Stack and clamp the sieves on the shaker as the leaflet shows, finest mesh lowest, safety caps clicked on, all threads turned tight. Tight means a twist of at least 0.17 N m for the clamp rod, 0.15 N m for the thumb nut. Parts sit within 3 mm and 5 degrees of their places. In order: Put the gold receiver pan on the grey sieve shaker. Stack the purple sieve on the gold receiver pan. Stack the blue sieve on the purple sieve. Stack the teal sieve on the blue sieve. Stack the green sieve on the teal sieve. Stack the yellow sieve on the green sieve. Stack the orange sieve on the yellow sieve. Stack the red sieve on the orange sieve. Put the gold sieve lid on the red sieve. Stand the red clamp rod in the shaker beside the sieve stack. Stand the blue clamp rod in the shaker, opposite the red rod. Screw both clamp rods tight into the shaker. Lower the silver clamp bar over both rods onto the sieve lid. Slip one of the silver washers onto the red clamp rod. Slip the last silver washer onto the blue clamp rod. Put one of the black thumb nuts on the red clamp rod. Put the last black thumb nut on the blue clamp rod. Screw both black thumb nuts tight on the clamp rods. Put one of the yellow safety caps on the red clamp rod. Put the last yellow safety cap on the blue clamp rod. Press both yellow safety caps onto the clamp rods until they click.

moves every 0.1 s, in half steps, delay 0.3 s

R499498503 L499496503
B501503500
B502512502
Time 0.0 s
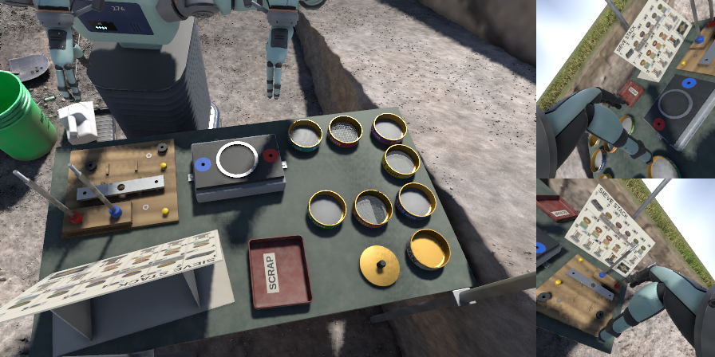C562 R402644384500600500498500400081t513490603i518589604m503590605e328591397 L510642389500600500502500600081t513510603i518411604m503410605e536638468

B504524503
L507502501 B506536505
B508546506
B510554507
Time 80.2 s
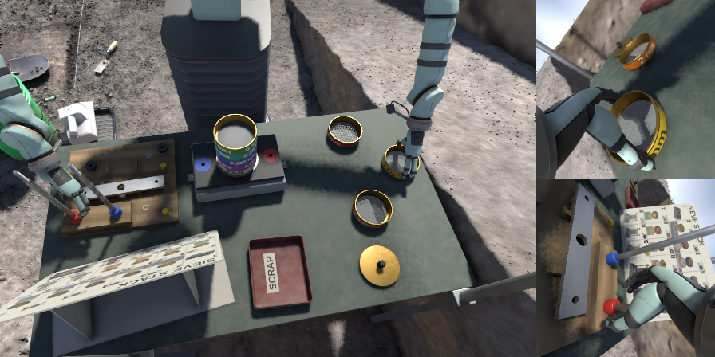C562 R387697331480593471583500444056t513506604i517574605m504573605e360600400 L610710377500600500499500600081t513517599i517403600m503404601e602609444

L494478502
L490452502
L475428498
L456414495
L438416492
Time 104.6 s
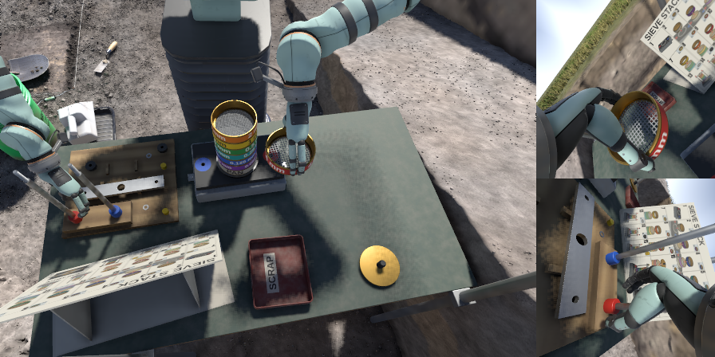C562 R387697330480593471583500444056t513506604i517574605m504573605e359600401 L517645345500600500486500599081t512518599i518404600m503405602e576579405

L423474563
L429488558500498500500
L452506540
L476520521501498502500
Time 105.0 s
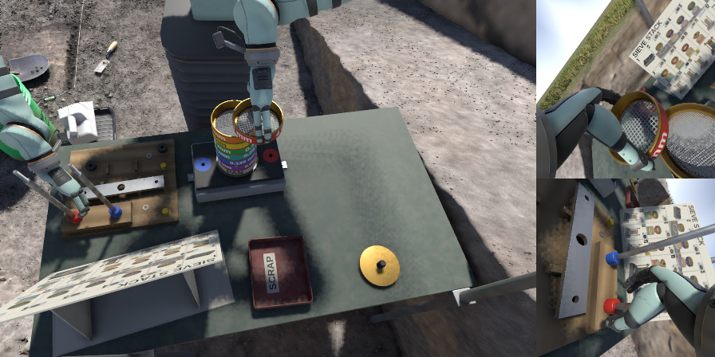C562 R387697331480593471583500444056t513506604i517574605m504573605e360600401 L499637358500600499483501599081t512518599i518404600m503405602e565571399

L493516509
hold
hold
L502496504
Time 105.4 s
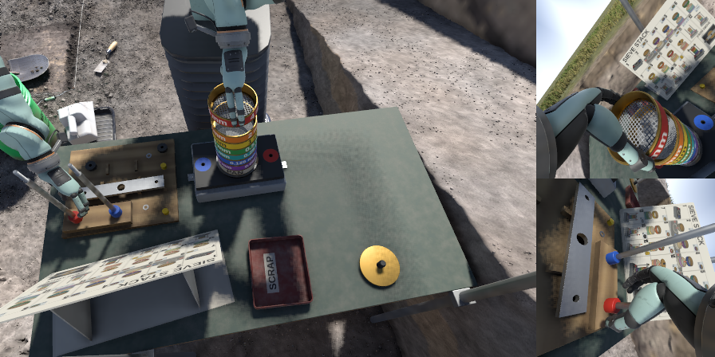C562 R387697331480593471583500444056t513506604i517574605m504573605e360600401 L488638367500600499482501598081t512518599i518404600m503405602e554568395

L502498504
L502510504
L503522503499500498500
L503524503
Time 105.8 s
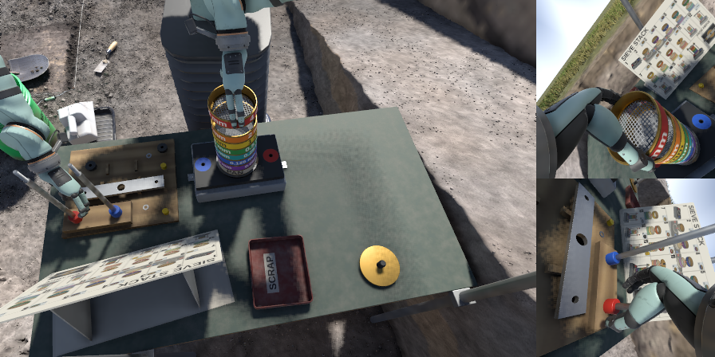C562 R387697330480593471583500444056t513506604i517574605m504573605e360600401 L488639367500600500482500598081t512518599i518404600m503405602e553568394

L503520503
L502516504
L502512504
L503506501
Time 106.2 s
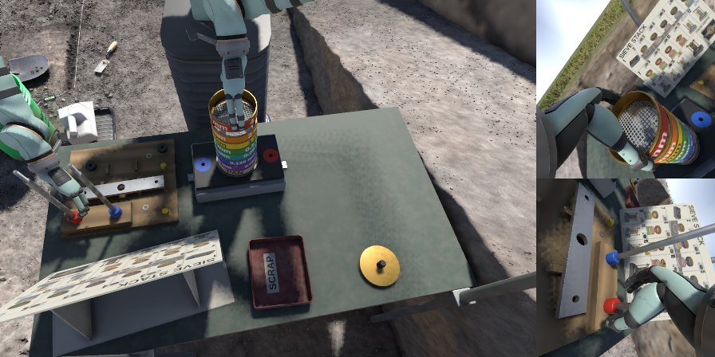C562 R387697330480593471583500444056t513506604i517574605m504573605e360600401 L488643367501600500482501598081t512518599i518404600m503405602e552571393

L503500501
hold
L501498502500500500500t501487504i498512504
R503496503498502501500 Lt501490503i499509503m501505501
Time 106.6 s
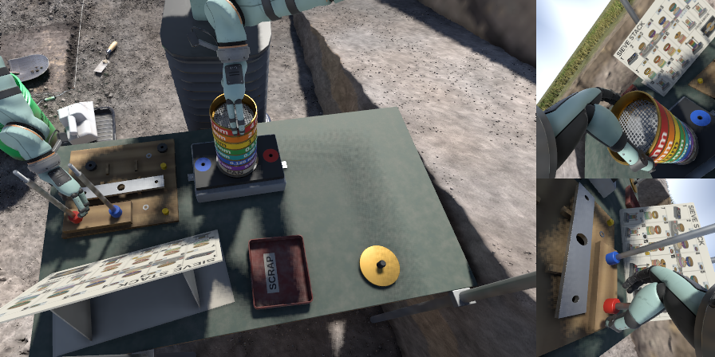C562 R387697331480593471583500444056t513506604i517574605m504573605e360600401 L488647367501600500482501598081t512518599i518404600m503405602e552573392

R508490509498508501500 Lt500497501i500503501m500502500
R513480521500516500500 Lt499501500i501500500m500499500
R518474527500524500500 L502498504t499502499i500499499m500499499
R518468527500526500500 Lt499502499i500499499m500498499
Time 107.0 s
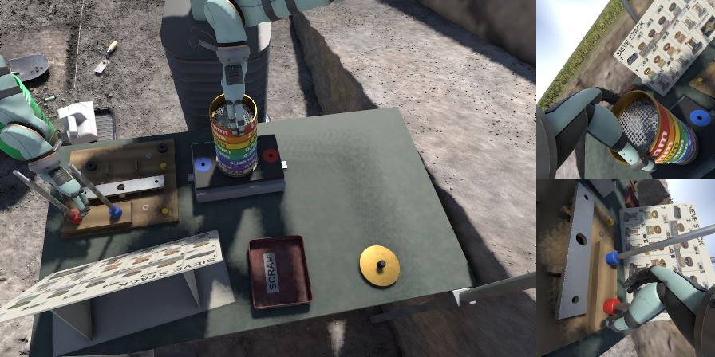C562 R387697331479593470582500443056t513506604i517574605m504573605e359601401 L488647367501600500482500598081t513518599i518404600m503405602e552573392

R516468523498524501500 Lt499502498i500498498m500498498
R517476519498520501500 L503494501t500505496i500495496m500494495
R509484511500512500500 L503478501t499505497m500494496
R504492505 L504462500t501502499i500498499m500497498
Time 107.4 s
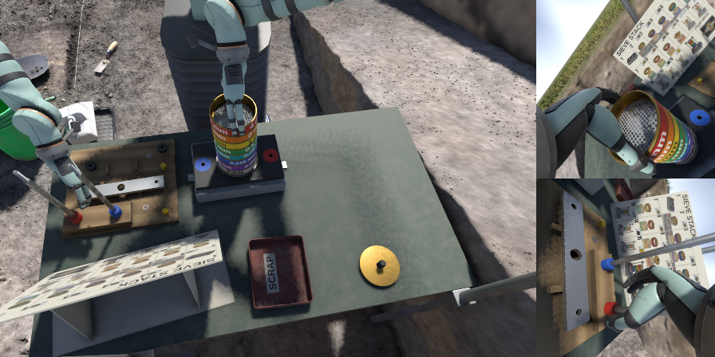C562 R390691336474593475571500429056t513505604i517574605m504573605e351607411 L488647368501600500482500598081t512520598i518402599m503403601e552573392

L510460498t501499500m500499500
L520466491500498500500t501498501m500501501
L543480478t500498501
L561494464500498500500t500494503i499503502m500502501
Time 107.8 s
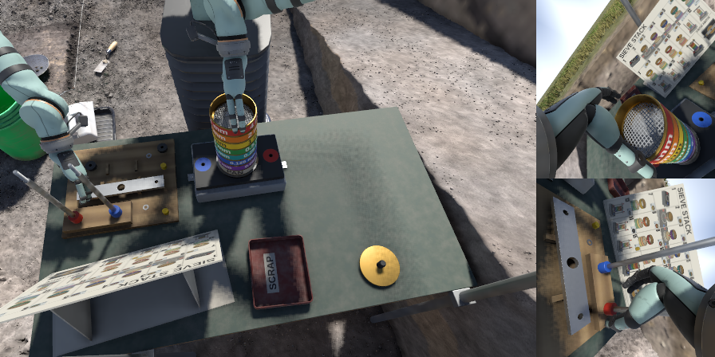C562 R392689338472593477565500424056t513505604i517574605m504573605e349608414 L488642367501600500482500598081t512524596i518397596m503397597e553570393

L563504465500496500500t500497502i500504503m500503502
L558508467500496500500i500502501m500501501
L556512468500496500500t500502499i500501501m500501501
L558516467500494500500t500498501i500505503m500505503
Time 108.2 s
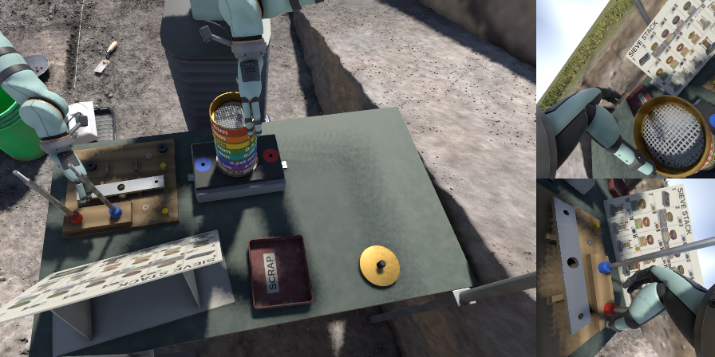C562 R392689338472593477565500424056t513505604i517574605m504573605e349608414 L498639361501600500480500598081t513520597i518399597m503399598e561569398

L565520464498494501500t500497502i500504503
L572524459498496501500t500494503i500505503m500505503
L576528455500496500500t500497502i500505503m500504503
L580530453500494500500t500496502i500506503m500504502
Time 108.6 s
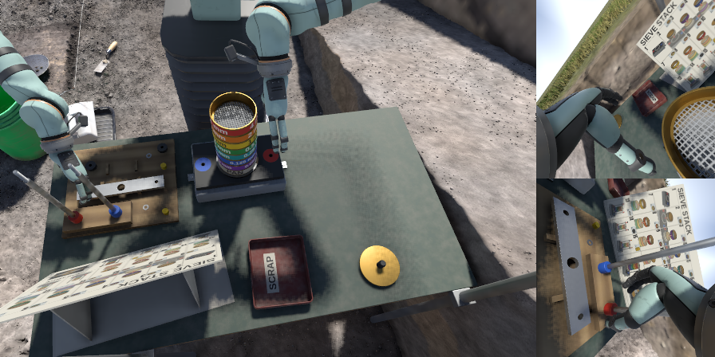C562 R392689338472593477565500424056t513505604i517574605m504573605e349608414 L511642353501600501476500597081t512519598i518403600m503403601e570574402

L581532450497494499500t500493503i500506502m500505502
L583534450497496499500t500496502i500505502m500505501
L583534450498496501500t500497502m500504501
L583534450498494501500t500496502i500501501m500503501e508522503
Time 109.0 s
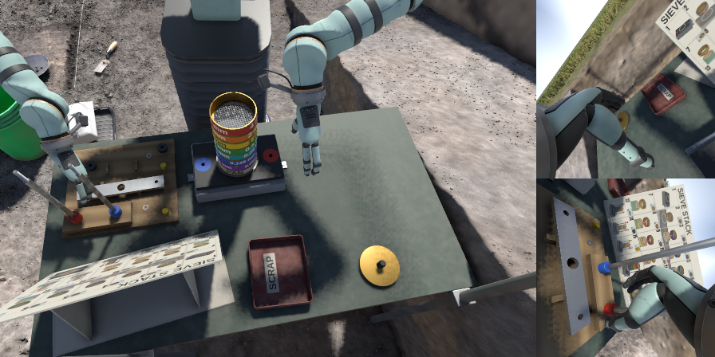C562 R392689338472593477565500424056t513505604i517574605m504573605e349608414 L528649343500600501473499596081t512514601i518409603m503408604e579580406

L585532449i500505501m500505501
L583532450500496500500t500496501i500506500m500505500
L583532450498494501500t500497501i500505500m500504500
L581532450497494499500t500494500i500504500m500504500
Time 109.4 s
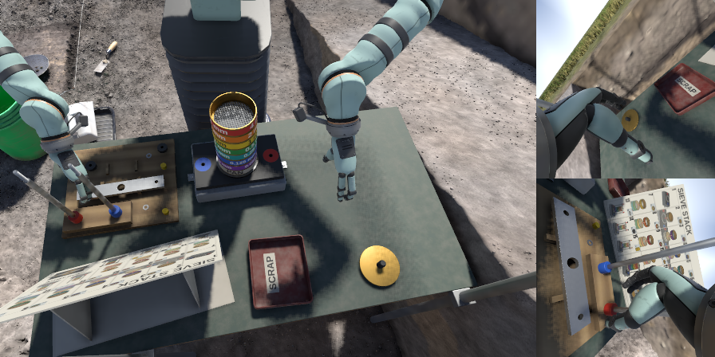C562 R392689338472593477565500424056t513505604i517574605m504573605e349608414 L546658331500600501469500595081t512509604i518413605m503413605e582586409

L571528457m500504500
L557522465498496501500
L529512481498498501500t500499500i500502500m500501500
L507500495t500493501i500506500m500503500
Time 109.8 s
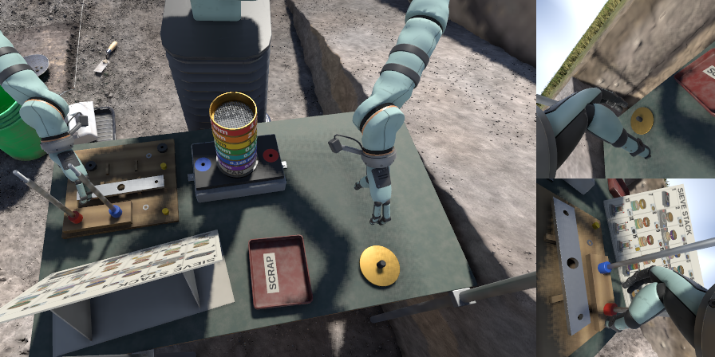C562 R392689338472593477565500424056t513505604i517574605m504573605e349608414 L564666320500600501466499594071t512503605i518420605m503419605e582592407

L498496501t500499500i500500499m500501500
Li500498500
hold
R501496502 L499496503
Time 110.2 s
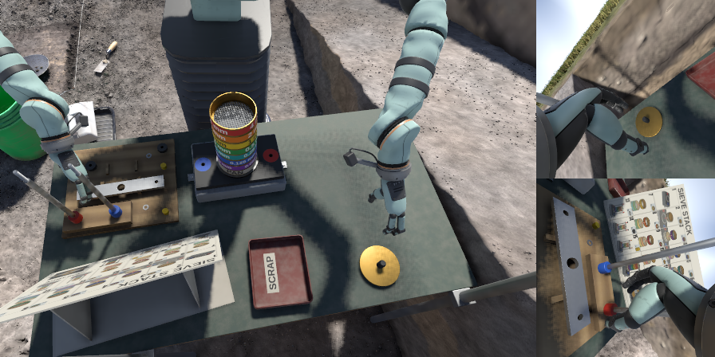C562 R392689338472593477565501424056t513505604i517574605m504573605e349608414 L570668316500600500465500594063t512498605i518425605m504422605e580596406

Re499502498 Le498500496
Re497504497 L499494503e501504497
R501496502e495506498 Le506510498
Re493508499 Le506512500
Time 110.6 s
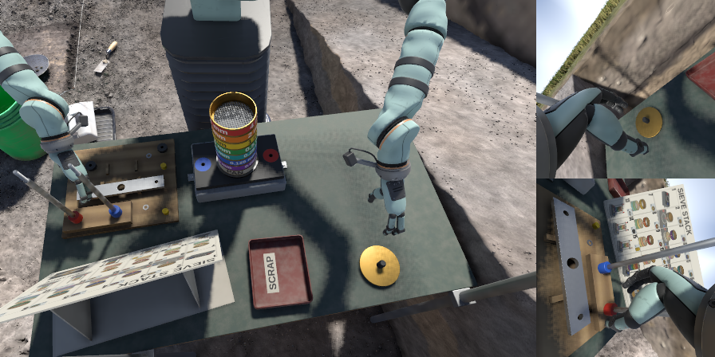C562 R392689338472593477565500424056t513505604i517574605m504573605e349608414 L570668316500600500465500594066t512500604i518421605m504422605e580596406

R501494502e493510499 Le508514499
Re491510499 Le511516500
Re491512499 Le511520500
Re491512499 Le511520500
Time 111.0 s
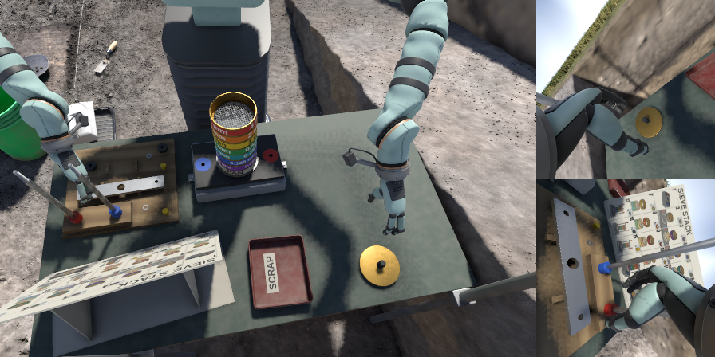C562 R392689338472593477565500424056t513505604i517574605m504573605e348609414 L570668316500600500465500594066t512500604i518421605m504422605e582597406

Re491512499 L499492503e511520500
Re491516499 Le511526500
Re492516501 Le511526500
Re494516500 L501494502e510526498
